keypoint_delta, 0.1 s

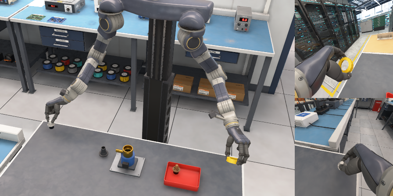R -471 1080 1237, -19 83 -52, -95 -1 32, 2, tips 15 34 124, 16 58 126, 7 45 63, -10 42 57, -22 41 51. L 402 968 888, -14 82 -55, -48 43 76, 50, tips 16 -13 125, 24 -78 125, 6 -78 125, -10 -43 56, -22 -42 51. Base. Camera 1167, 2 60 80, 100 -4 0

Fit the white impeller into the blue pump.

R537487476510503505518503498t501512496i502488495m500500500r500500500l500500500 L500500500508494489494507511t501481498i500509498m499509498r500500500l501501501 B500500500
